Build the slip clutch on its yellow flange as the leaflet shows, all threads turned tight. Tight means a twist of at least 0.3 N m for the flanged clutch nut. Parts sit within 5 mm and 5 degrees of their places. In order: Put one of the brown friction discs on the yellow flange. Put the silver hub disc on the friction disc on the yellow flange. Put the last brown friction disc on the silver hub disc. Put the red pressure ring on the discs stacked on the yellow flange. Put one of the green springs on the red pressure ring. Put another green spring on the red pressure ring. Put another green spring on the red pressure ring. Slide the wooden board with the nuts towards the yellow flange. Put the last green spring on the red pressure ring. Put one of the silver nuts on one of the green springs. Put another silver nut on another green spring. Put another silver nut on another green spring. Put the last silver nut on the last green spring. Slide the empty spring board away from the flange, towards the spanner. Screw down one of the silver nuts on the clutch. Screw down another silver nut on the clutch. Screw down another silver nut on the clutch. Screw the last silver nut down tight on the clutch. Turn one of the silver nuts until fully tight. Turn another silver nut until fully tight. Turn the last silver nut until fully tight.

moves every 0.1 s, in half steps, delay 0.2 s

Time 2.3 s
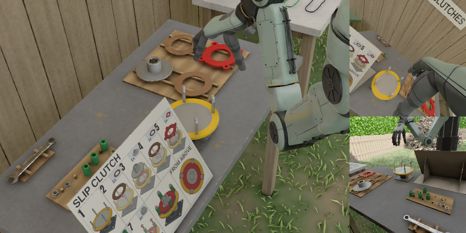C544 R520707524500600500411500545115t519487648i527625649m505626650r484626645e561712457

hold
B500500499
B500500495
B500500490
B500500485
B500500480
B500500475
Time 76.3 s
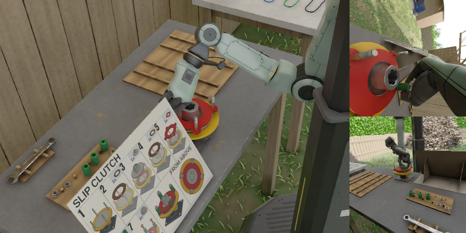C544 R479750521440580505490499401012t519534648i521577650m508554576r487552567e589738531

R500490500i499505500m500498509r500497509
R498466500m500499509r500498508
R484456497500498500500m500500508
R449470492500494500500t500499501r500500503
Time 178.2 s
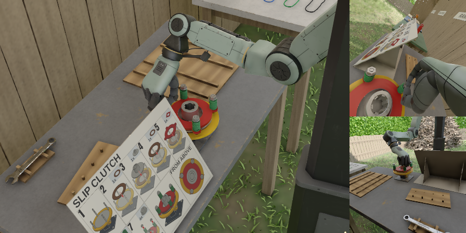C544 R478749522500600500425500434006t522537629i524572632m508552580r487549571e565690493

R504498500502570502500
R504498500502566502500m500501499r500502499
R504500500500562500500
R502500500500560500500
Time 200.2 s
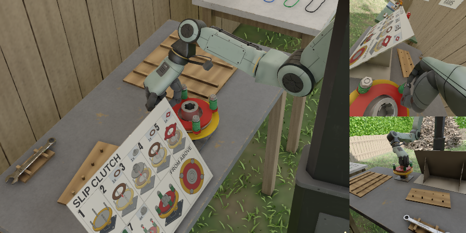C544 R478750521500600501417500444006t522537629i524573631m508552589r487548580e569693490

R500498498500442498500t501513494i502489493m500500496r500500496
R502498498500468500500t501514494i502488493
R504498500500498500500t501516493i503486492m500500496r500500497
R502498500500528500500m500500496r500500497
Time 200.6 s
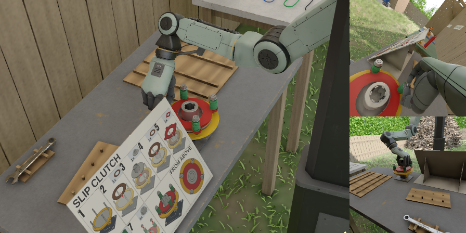C544 R477750521500600500456500410006t523537629i524572631m508552587r487549577e555681500

R502500502500556500500i503485492m500500496r500500497
R504500502500572500500m500500496r500501497
R504500502500576500500m500500496r500501497
R502500502500576500500
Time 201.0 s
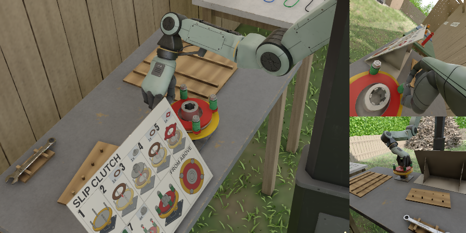C544 R477750521500600500441500419006t521537629i525572631m508552582r487549573e559685497

R502500502500576500500m500501497r500501497
R504500502500574502500
R504500502500568502500
R504500500500564500500m500501499r500501498
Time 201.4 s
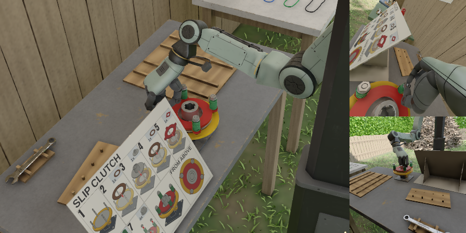C544 R478750522501600500407500464006t521537629i524572631m508553578r487550570e573695486

R504500500500562500500
R504500500502562500500
R504500500502560500500
R504500500502558502500
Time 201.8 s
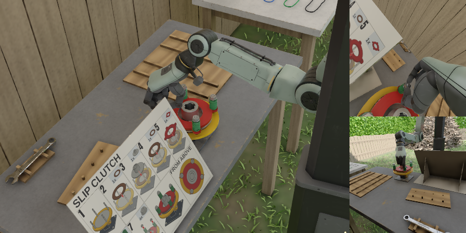C544 R478750522500600499401500513007t521537629i524572631m508554576r487551568e581700478

R504500500500558502500
R504500500500560500500
R504500500500560500500
R504500500502560500500
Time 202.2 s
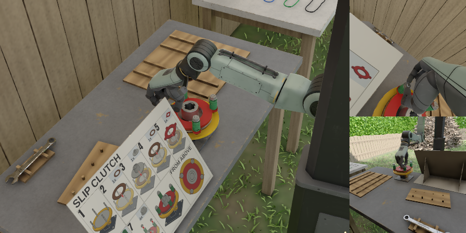C544 R479750522500600500416500555007t521537629i524572631m508554576r487551567e584702472

R504500498502560500500
R502500498500562500500
R502500498500566498500t504513494i502487493r500501500
R502500498500568498500t504514493i502486492
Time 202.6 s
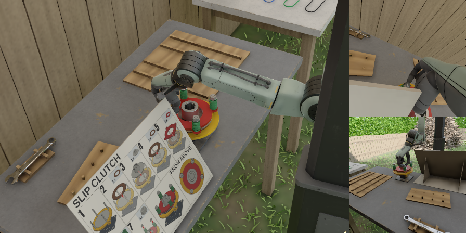C544 R479750522499600500449499586007t521538629i524572631m508554576r487551567e580701470

R502500498500572500500
R500500496500578500500t504515493i503485492
R498500496500580498500i503486492
R496500498500572498500t503508497i502493497
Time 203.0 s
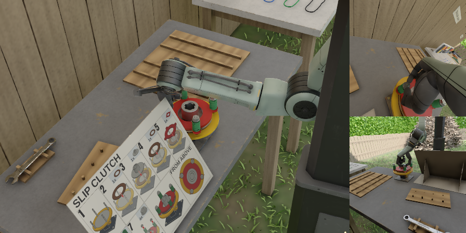C544 R480750522499600500500500600006t521537629i524571631m508554576r487552567e568697470

R494500499498560500500t501500500i500501500
R494500501498540500500t501499500
Rt502499500i499501500
Rt501498500i500502500
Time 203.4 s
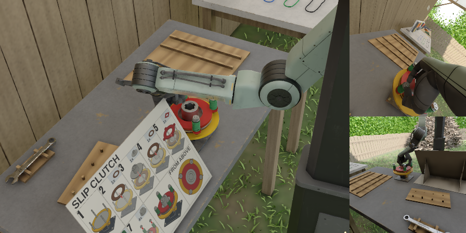C544 R480750521499600501551500586006t519537629i525571631m508554576r487552567e552688473

R502498500i500502500
R502498500500500500500t500495500i499505500
Rt501497500i499505500m500499505r500498504
Rt501500500m500499507r500497508
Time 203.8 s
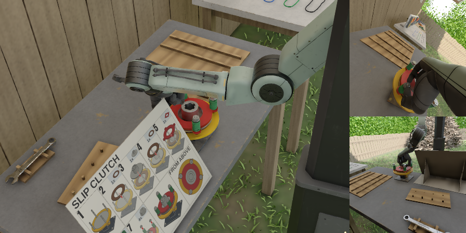C544 R480750521500600500557500582009t521535629i524573631m508554576r487552567e550686474

R498490500m500500507r500497509
R500468498m499500507r500498507
R502456500500494500500t501500500i500501500m499500506r500499505
R505460506500484500500m500499505r500500503
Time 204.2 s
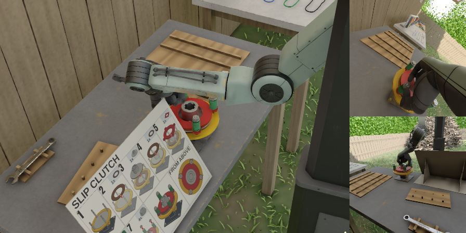C544 R480749521500600500557500582013t521534629i523578631m508553582r487549574e550686474

R507472509500470500500m500500502
R507490513500456498500m500500502
R508502519500444500500
R510504521500436500500
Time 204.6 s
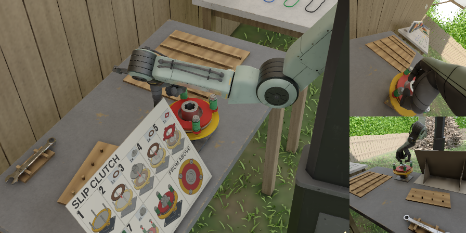C544 R480741522500600500546500589013t522534629i523579631m508553588r487548579e554689473

R514504521500434500500
R514504521500432502500
R512504523500432502500
R510504523500434502500
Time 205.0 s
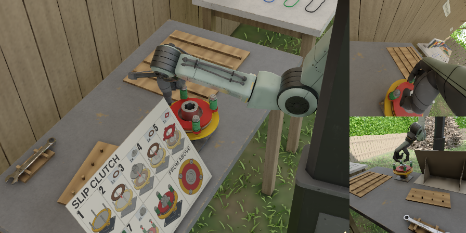C544 R483741526501600500501500600013t522534629i523579631m508553590r487548579e568696472

R510504521500436502500
R510504519500440502500
R510502519500442502500
R510504517500442502500
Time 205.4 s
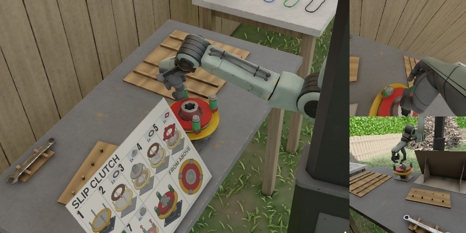C544 R485742531501600500452500588013t522534629i523579631m508553590r487548579e580701473

R510504517500444502500
R510502519498446502500
R508502519498444500500
R508502519500444500500
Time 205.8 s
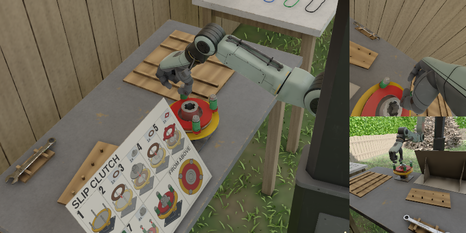C544 R487743535500600500419500558013t522534629i523579631m508553590r487548579e585702475

R510504519500444500500
R510504519500442500500
R510502519500440500500
R510502519500442500500
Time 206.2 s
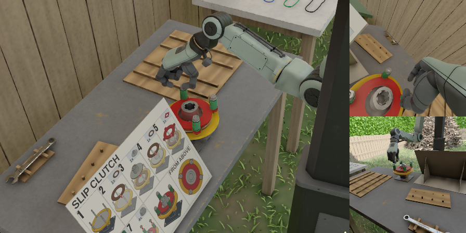C544 R489743539500600500402500519013t522534629i523579631m508553590r487548579e583700482

R510502517500448500500
R507502513498456498500
R505500512500466498500
R503500508500478500500
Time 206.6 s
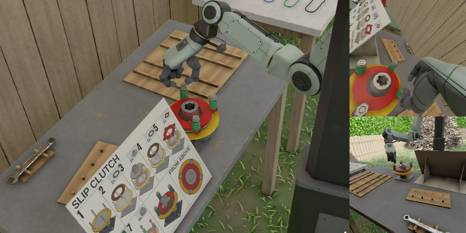C544 R491744543499600500403500475013t522534629i523579631m508553590r487548579e578695493

R502500504500486500500
hold
hold
R500500500
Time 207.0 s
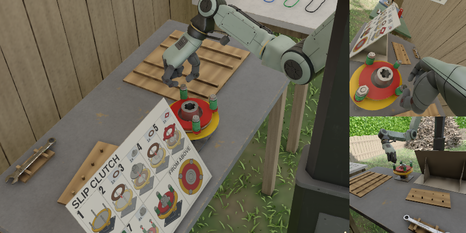C544 R492744545500600500410500457013t522534629i523579631m508553590r487548579e574692498

hold
R500502500500504500500
R500502500500510500500
R500504500500516500500
R502506500500522500500
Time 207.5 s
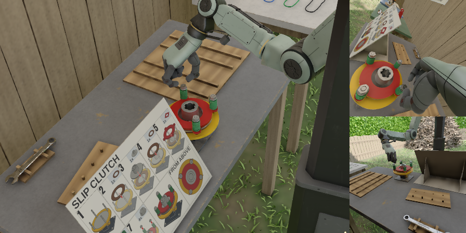C544 R492744545500600500409500458013t522534629i523579631m508553590r487548579e574692498

R502508498500522500500
R500508500500518500500
R500512500500512500500
R500518500
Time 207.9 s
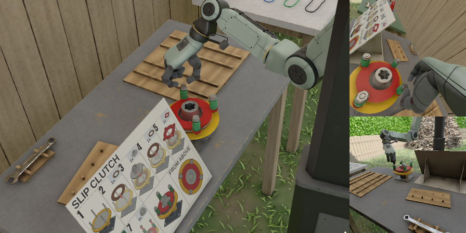C544 R492745545500600500404500471013t522534629i523579631m508553590r487548579e577694495

R500518500t500504499i500496499
Rt500505500i501494500
hold
Rt500498500i501495500
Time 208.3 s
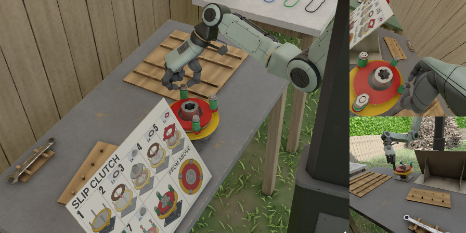C544 R492749545500600500403500476012t522534629i523579631m508553590r487548579e578695494

Ri500494499
Ri500495500
Rt500500499i500499499
Rt500506498i501496497m500500498r500500498
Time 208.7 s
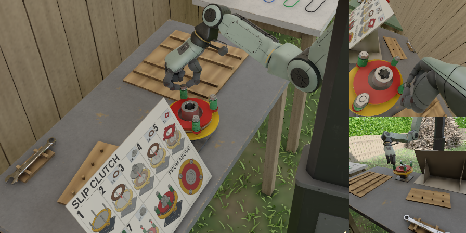C544 R492749545500600500403500476008t522535629i524572631m508553590r487548579e578695494

Rt501511495i502491494m500500496r500500496
R502500500t502514494i503487493
Rm500500496r500500496
Rt501515494i502485492m500500496r500500497
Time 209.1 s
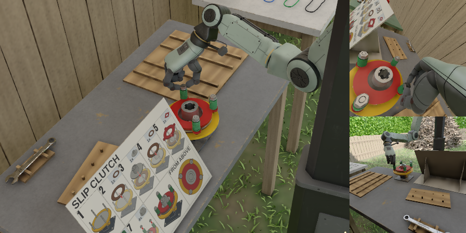C544 R492749545500600500403500476007t522536628i524572631m508553588r487549578e578695494

Rr500500497
Rm500500496r500501497
hold
R500502500500506500500m500500496r500501497
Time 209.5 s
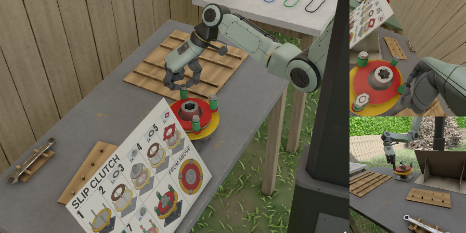C544 R492749545500600500403500476007t522537629i524572631m508553583r487549573e578695494

R500502500500516500500
R502504500500530500500m500500497r500501497
R502504502500550500500m500501497
R502504502500562500500
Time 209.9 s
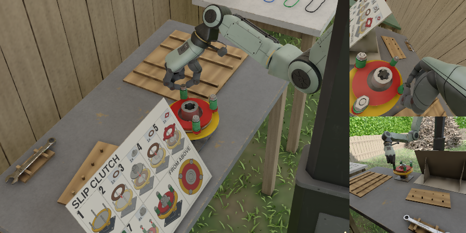C544 R492749545500600500402500482007t522537629i524572631m508553579r487550570e579696492

R502502502502564502500r500501499
R502502500502562500500
R502502500500560500500
R502502500500558500500
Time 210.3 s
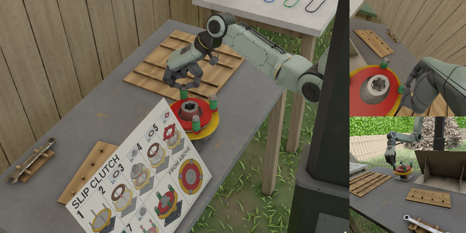C544 R492749545500600499403500524007t522537629i524572631m508554576r487551568e584700483

R502502500502558500500
R504502500502558500500
R504502500502558500500
R502502500500560500500
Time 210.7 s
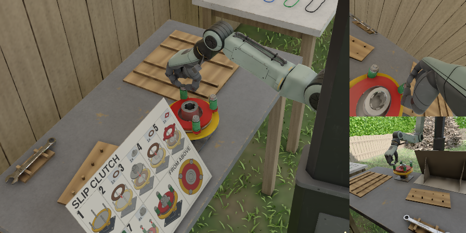C544 R493749545500600499423500564007t521537629i524572631m508554576r487551567e586702477

R502502498500560500500
R502502498502562500500
R502502498500562500500
R502502498500566498500
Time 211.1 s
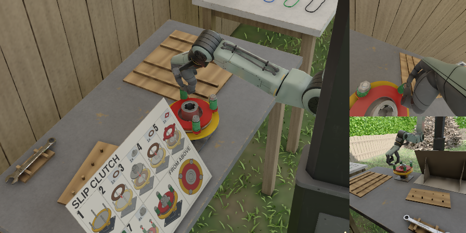C544 R493749545499600500459500591007t521537629i524572631m508554576r487551567e583701475

R502502498500570498500
R502502498500574498500
R502502496500578498500
R500502496500578498500t502512494i502487493
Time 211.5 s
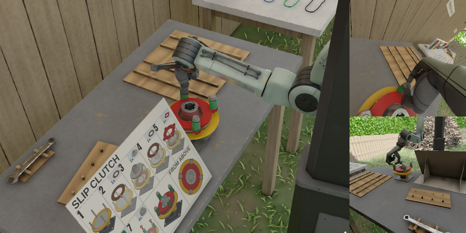C544 R494749545499600500509500600007t521537629i524572631m508554576r487551567e573698477

R500502496500568498500t501505498i501494498
R500502498500552500500t500499500i500501500
R500500498498522500500
R500500500498492500500
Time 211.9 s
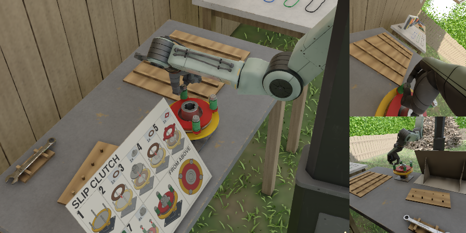C544 R494749544500600501562499579007t522537629i524572631m508554576r487551567e557689482

R500500502500458500500t500498500i500502500
R500500502500432500500t500497500i499505500m500499503r500499503
R502498502500420500500i499506500m500498508r500499506
R500498504500420502500t501499500m500499510r500499507
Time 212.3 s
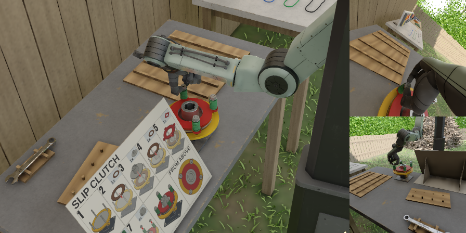C544 R494749544500600500559500581009t521536629i524573631m508554576r487551567e558690482

R500500504500422502500t501501500i500501499m500499508r500499507
R498500504502426502500i500500499m500501506r500499506
R498500502502432502500r500498505
R498498502500436502500r500499503
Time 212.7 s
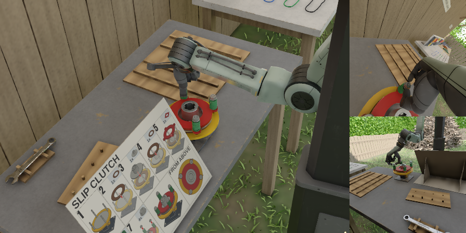C544 R494749544501600499503501600013t522533629i523578631m508552585r487550575e574698477

R498498502500438502500m500500501
R498498502500438502500m500500501
R498498502500440502500
R498498502500442502500
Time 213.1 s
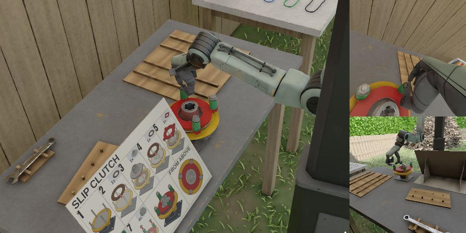C544 R493749545501600500455500589012t522534629i523578630m508553589r487548579e584701475

R498498502500442502500
R498498500498442502500
R498500500498442502500
R498500500500442502500
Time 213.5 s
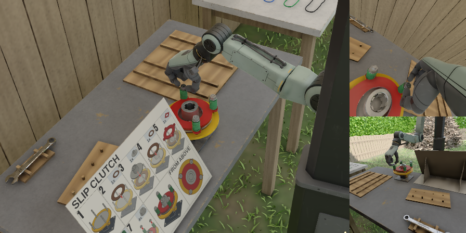C544 R493749545501600500420500560012t522534629i523578630m508553589r487548580e587702477

R498500500500442500500
R498498502498438500500t500504500i501496500
R498500500498434500500t500505500i501495500
R498500500500432500500
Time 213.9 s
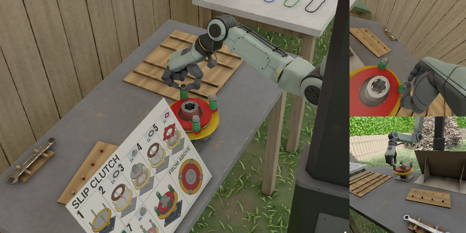C544 R492749545500600501402500519012t522534629i523578630m508553589r487548580e584700484

R498500498500428500500t500498500i500495500
R496498498498424498500i500495500
R496498500498422498500i500495500
R498498498498430498500t500504498i501497498r500500499
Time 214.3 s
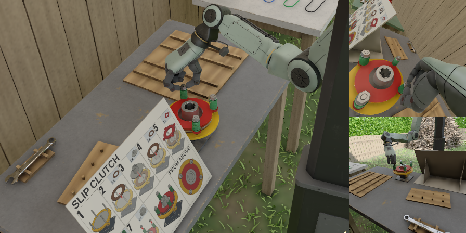C544 R492749545499600501406500467007t523537629i524573631m508553589r487548580e577694495

R502498498500446498500t501510496i502493495m500500496r500500497
Rt501515494i502489493r500500496
R502498500500504500500i502488493
R502498500500536500500t502515493i503486492m500500496r500500497
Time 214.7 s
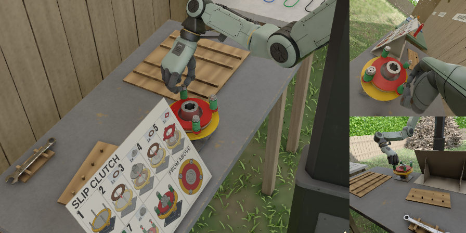C544 R491749544500600500434500425007t523536629i524571631m508553589r487548579e565683507

R502500502500562500500t502516493i503485492m500500496r500500497
R502500502500574500500r500500497
R504500500500576500500m500500496r500501497
R504500500500574500500r500501497
